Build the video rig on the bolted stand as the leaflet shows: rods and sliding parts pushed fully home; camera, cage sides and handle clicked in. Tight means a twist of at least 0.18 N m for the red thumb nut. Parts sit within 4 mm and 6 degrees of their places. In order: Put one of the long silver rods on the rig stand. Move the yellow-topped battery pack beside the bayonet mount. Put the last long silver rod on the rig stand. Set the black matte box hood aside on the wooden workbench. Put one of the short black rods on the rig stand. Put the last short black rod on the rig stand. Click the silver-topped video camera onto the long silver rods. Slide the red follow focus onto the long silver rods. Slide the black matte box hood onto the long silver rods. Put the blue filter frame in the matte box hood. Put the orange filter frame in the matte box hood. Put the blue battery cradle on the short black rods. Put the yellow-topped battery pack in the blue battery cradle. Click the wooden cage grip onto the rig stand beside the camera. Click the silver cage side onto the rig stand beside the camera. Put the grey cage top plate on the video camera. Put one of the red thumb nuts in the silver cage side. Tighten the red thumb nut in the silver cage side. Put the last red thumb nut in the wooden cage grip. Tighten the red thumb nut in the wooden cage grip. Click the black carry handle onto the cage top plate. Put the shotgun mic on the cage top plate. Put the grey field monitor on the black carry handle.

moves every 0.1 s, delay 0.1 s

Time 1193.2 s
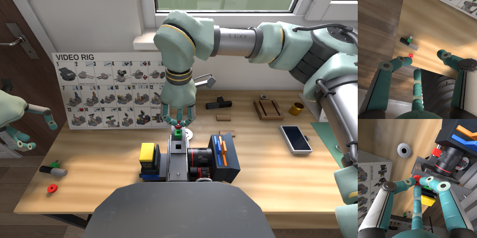C549 R499590326500600500497500400010t500487647i512507647m489506647e569535320 L400589309500600500563500577048t500554646i518489646m482489647e358535253 E499549

R501498499500434500500
R501499499500433500500
R501499499500433501500
R501499499500433501500
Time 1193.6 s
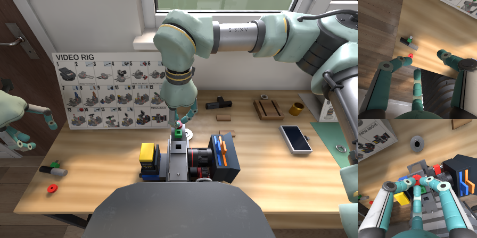C549 R499590326500600500570500428010t500487647i512507647m489506647e569530319 L400589309500600500563500577048t500554646i518489646m482489647e358535253 E499549

R502499499500433500500e499492498
R502499499500433500500
R501499499500437500500
R500502499500456501500
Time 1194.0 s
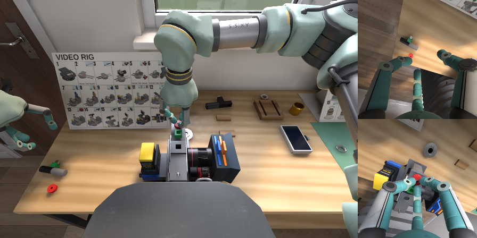C549 R499590326500600500600500501010t500487647i512507647m489506647e569526318 L400588309500600500563500577048t500554646i518489646m482489647e358535253 E499549

R501505499500481501500
R501505499500515500500
R502504498500543500500i500499500
R501504498500560500500
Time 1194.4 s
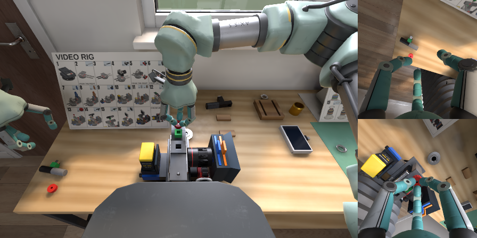C549 R499590326500600500594500533010t500487647i512506647m489506646e569525318 L400588309500600500563500577048t500554646i518489646m482489647e358535253 E499549

R501504498500566500500
R501504499499568500500
R501504499499568500500
R501504499500569500500i499501500e499519504
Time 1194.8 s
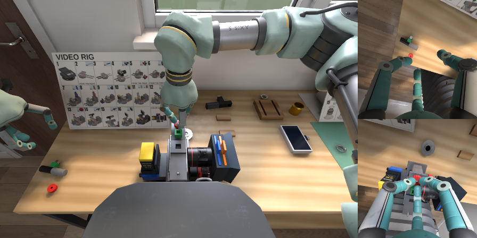C549 R499590326500600500592500461010t500487647i512506646m489507646e569528319 L400588309500600500563500577048t500554646i518489646m482489647e358535253 E499549

R501504499500568500500e499521504
R501504499500568500500e499522504
R501504499500568500500m499500501
R502503499500569500500i499502501
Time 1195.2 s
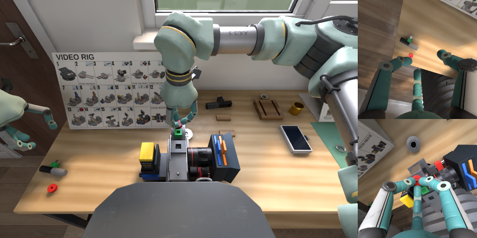C549 R499590326500600500535500406010t500487647i512506646m489507646e569533320 L400588309500600500563500577048t500554646i518489646m482489647e358535253 E499549

R502503499500569499500m499499501
R502503499500569499500
R501504500500568499500
R501504500500568500500m498498501
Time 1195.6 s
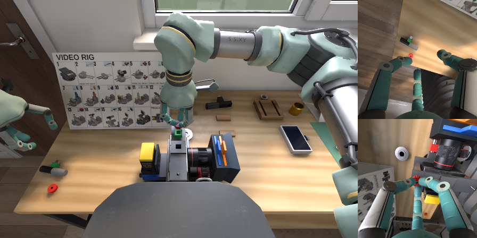C549 R499591326500600500456500410009t500487647i511506646m489508647e569539321 L400589309500600500563500577048t500554646i518489646m482489647e358535253 E499549

R502504500500568500500e495524502
R502504500500569500500i501503501m497496501
R502504500500569499500
R502503500500569499500i501504501m495495501
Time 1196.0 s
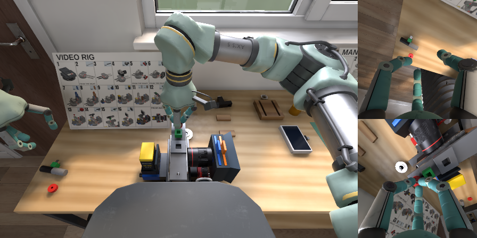C549 R499591326500600500405500469009t500487647i510505646m491509646e568546322 L400589309500600500563500577048t500554646i518489646m482489647e358535254 E499549

R502503499500565499500
R502503499500546500500i502505501m494495501
R502503500500525500500i501506502m493494502
R502503500
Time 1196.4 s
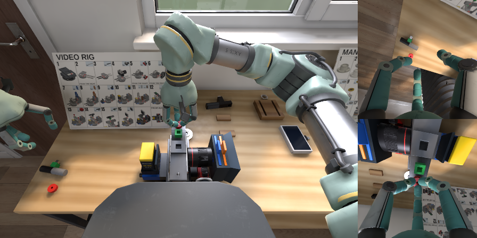C549 R499591326500600500409500541008t500487647i511505646m490506646e566551322 L400589309500600500563500577048t500554646i518489646m482489647e358535253 E499549

Rm494498502
Ri501505502m494499502
Rt500496500i505507502m490502502
R502500499t500489500i513511501m483507501
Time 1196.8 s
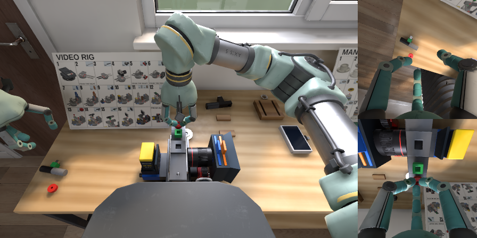C549 R499591326500600500412500548008t500487647i511506646m489504646e566552322 L400588309500600500563500577048t500554646i518489646m482489647e358535253 E499549

R502496499500497499500t500490500i515512501m482508501
R501495499500478500500i515511501m484509501
R501495499500456500500i503500500m500504500
R501497499500440500500i498495500m506501500
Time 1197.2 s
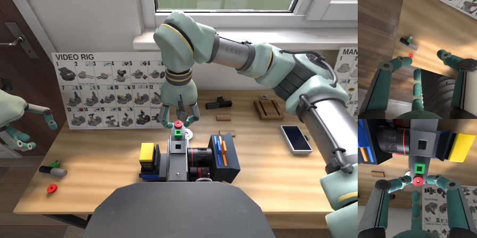C549 R499590326500600500406500535040t500477647i525518647m472511647e566550321 L400589309500600500563500577048t500554646i518489646m482489647e358535253 E499549

R501498499500434500500i496494500e504483499
R501499499500432500500m504499500 Le501498502
R501499499500432501500
R501498499500432501500
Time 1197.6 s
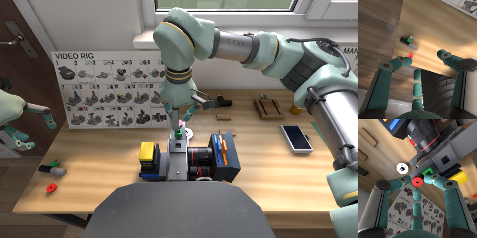C549 R499589326500600500409500457032t500476647i521512647m479512647e568543321 L400588309500600500563500577048t500554646i518489646m482489647e358535253 E499549

R501499498500432500500i499500500
R501499498500432500500e499487499
R501498499500432500500
R501499499500432500500
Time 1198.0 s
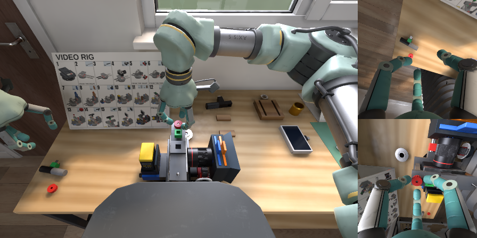C549 R499590326500600500470500405031t500476647i520512647m479511647e569538320 L400589309500600500563500577048t500554646i518489646m482489647e358535253 E499549

R502500500500435500500
R501506499500455501500
R501512499500477501500
R501512498
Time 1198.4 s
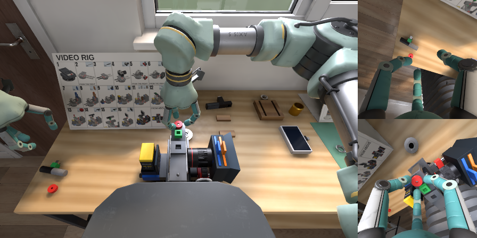C549 R499591326500600500537500407031t500476647i520512647m479511647e569533320 L400589309500600500563500577048t500554646i518489646m482489647e358535253 E499549

hold
Rm501503500
Rm501504500
hold
Rt500504500i496497500m505501500
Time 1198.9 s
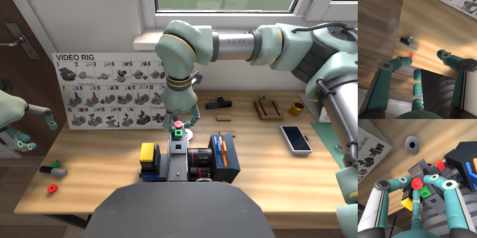C549 R499594326500600500539500408031t500476647i520512647m479509646e569535320 L400589309500600500563500577048t500554646i518489646m482489647e358535253 E499549

Rt500512500i490494500m511497500
Rt500507498i491495496m509497497
Rt500514492i481489488m520491489
Rt500522485i472484478m529486479
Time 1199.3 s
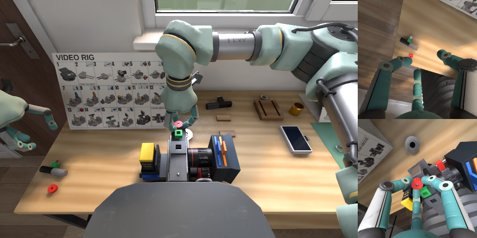C549 R499594326500600500539500408021t500481647i516509647m483507647e569535320 L400589309500600500563500577048t500554646i518489646m482489647e358535253 E499549

Rt500525485i471483477m530485478
Ri472483479m530486479
Rt500523487
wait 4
R502498499500501500500
R502498499500509500500
R502498499500518500500
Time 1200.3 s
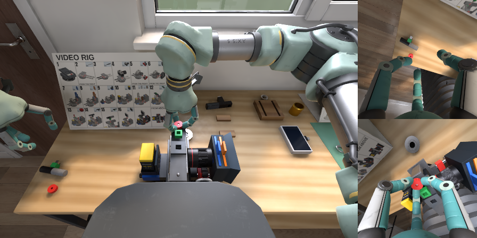C549 R499594326500600500539500408019t500482645i514508645m484506645e569536320 L400589309500600500563500577048t500554646i518489646m482489647e358535253 E499549

R502498499500525500500
R502498499500526500500
R502498499500519500500i471486479m527482479
hold
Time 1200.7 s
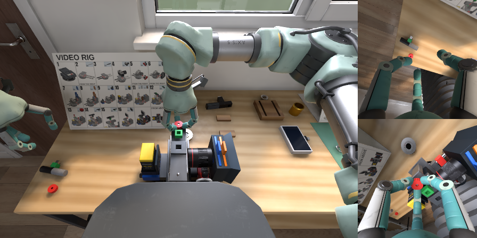C549 R499594326499600500516500401019t500482645i516507645m485509645e570537320 L400589309500600500563500577048t500554646i518489646m482489647e358535253 E499549

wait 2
Rt500518490i477489485m521486485
Rt500506497i491496496m508495496
Rt500499500i501500500m499500500
Rt500498500i502501500m498501500
Rt500497500i502502500m498502500
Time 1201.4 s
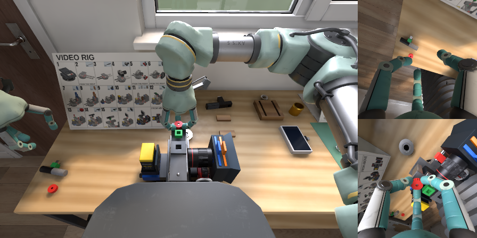C549 R499594326499600500508500400021t500481646i516507646m484509646e570538320 L400589309500600500563500577048t500554646i518489646m482489647e358535253 E499549

Ri502502500m498501500
Rt500498500
Rt500500499
Rt500501500i501500500
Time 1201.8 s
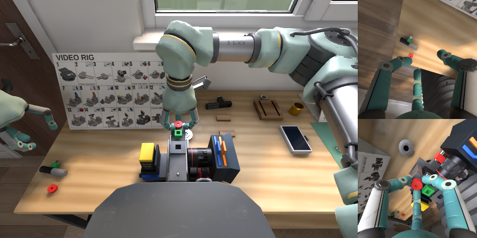C549 R499594326500600500508500400027t500478645i519509646m481510646e569538320 L400589309500600500563500577048t500554646i518489646m482489647e358535253 E499549

Rt500501500
R501498499t500499501i502501500m499501500
R501493499t500498501i502502500m498502500
R501486499t500497501i502503501
R501477499
R501472498
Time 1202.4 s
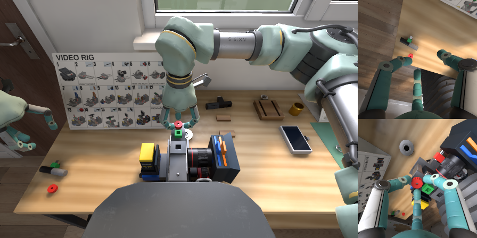C549 R499591326500600500508500400032t500476646i521511646m479512646e569536320 L400589309500600500563500577048t500554646i518489646m482489647e358535253 E499549

R501470498
R501472499
R501481499
hold
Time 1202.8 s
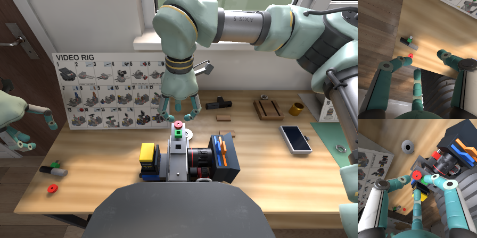C549 R499582326500600500508500400033t500475647i522512647m479512646e569530319 L400589309500600500563500577048t500554646i518489646m482489647e358535253 E499549

hold
hold
hold
R513500497500504500500
R527501495500507500500
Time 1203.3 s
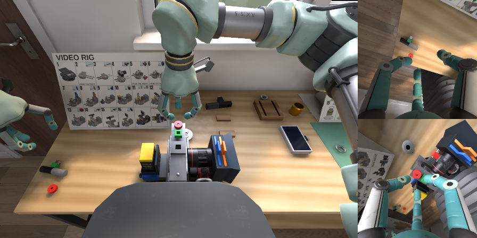C549 R499581326500600500508500400033t500475647i522512647m479512646e569528319 L400589309500600500563500577048t500554646i518489646m482489647e358535253 E499549

R545502493500512500500
R555503491500514500500
R561504490500516500500
R563504489500516499500
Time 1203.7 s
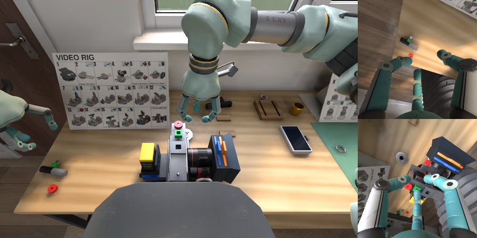C549 R514582324499600500493500400033t500475647i522512647m479512646e581530316 L400589309500600500563500577048t500554646i518489646m482489647e358535253 E499549

R563504489500517499500e556511474
R563504489500517499500
R562504489500517500500
R563504490500516500500
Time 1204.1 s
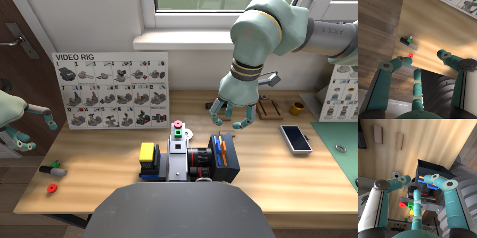C549 R536583321500600500473500404033t500475647i522512647m479512646e602533307 L400589309500600500563500577048t500554646i518489646m482489647e357535253 E499549

R563504490500516500500
R563504490500517499500
R563504489500517499500
R562504489500517499500
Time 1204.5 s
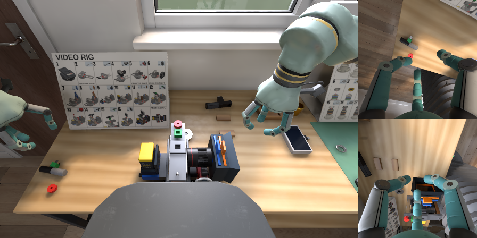C549 R558585317500600500454500411033t500475647i522512647m479512646e620536292 L399588309500600500563500577048t500554646i518489646m482489647e357535253 E499549

R562504489499516500500
R562504489500516500500
R562504490500517500500
R561504490500516499500
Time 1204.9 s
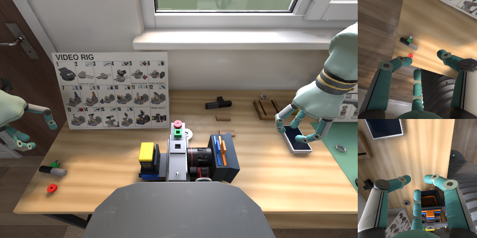C549 R580587314500600500437500422033t500475647i522512647m479512646e633539274 L399588309500600500563500577048t500554646i518489646m482489647e357535253 E499549

R553503491500514499500
R543502493500511499500
R526501495500507500500
hold
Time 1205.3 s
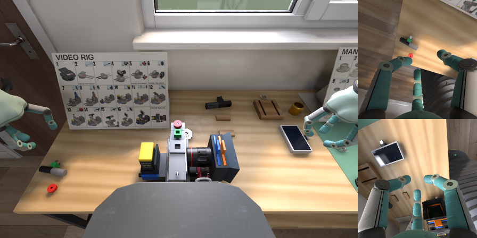C549 R598588312500600500425500433033t500475647i522512647m479512646e640542258 L399588309499600500563500577048t500554646i518489646m482489647e357535253 E499549

hold
R499499499500500499500
hold
hold
